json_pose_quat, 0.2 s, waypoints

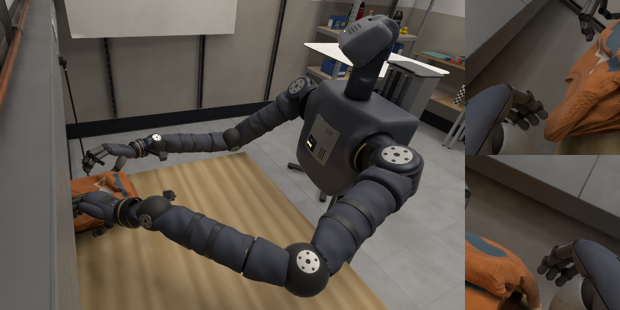R 774 -150 48, 69 47 -56, 54 18 82, 50, tips 15 15 125, 21 80 126, 4 79 125, -12 77 122, -18 34 84. L 768 79 75, 55 -15 -82, -58 64 -50, 50, tips 15 -14 124, 21 -79 125, 4 -79 125, -12 -80 122, -28 -82 109. Base. Camera 616 632 637, -28 -78 -55, -96 27 11
{"right": {"position": [0.774, -0.150, 0.048], "rotation": [0.185, 0.473, 0.745, 0.433], "gripper": 0.050, "thumb": [0.015, 0.015, 0.125], "index": [0.021, 0.080, 0.126], "middle": [0.004, 0.079, 0.125], "ring": [-0.012, 0.077, 0.122], "little": [-0.018, 0.034, 0.084]}, "left": {"position": [0.768, 0.079, 0.075], "rotation": [0.232, -0.379, 0.877, -0.186], "gripper": 0.050, "thumb": [0.015, -0.014, 0.124], "index": [0.021, -0.079, 0.125], "middle": [0.004, -0.079, 0.125], "ring": [-0.012, -0.080, 0.122], "little": [-0.028, -0.082, 0.109]}, "base": [0.000, 0.000, 0.000]}

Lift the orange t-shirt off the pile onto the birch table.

{"right": {"position": [0.779, -0.145, 0.048], "rotation": [0.183, 0.473, 0.747, 0.431], "gripper": 0.049, "thumb": [0.015, 0.015, 0.124], "index": [0.021, 0.079, 0.125], "little": [-0.018, 0.034, 0.083]}, "left": {"position": [0.774, 0.071, 0.073], "gripper": 0.049, "thumb": [0.015, -0.015, 0.124], "little": [-0.028, -0.082, 0.110]}}
